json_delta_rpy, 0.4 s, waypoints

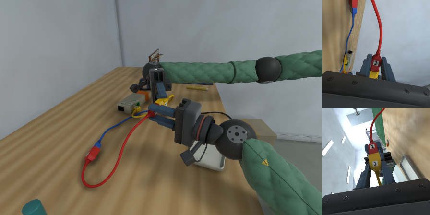R 965 202 140, -46 88 -13, 2 -14 -99, 27. L 973 266 131, 98 -21 6, -3 15 99, 23. Camera 837 643 351, 26 -85 -46, -96 -29 -1

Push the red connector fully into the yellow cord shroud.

{"right": {"position": {"x": -0.1, "y": 0.3, "z": 0.0}, "grip": 0.00}, "left": {"position": {"x": -0.8, "y": -1.9, "z": 0.5}, "rotation": {"roll": 0.2, "pitch": -0.4, "yaw": -0.4}, "grip": 0.00}}
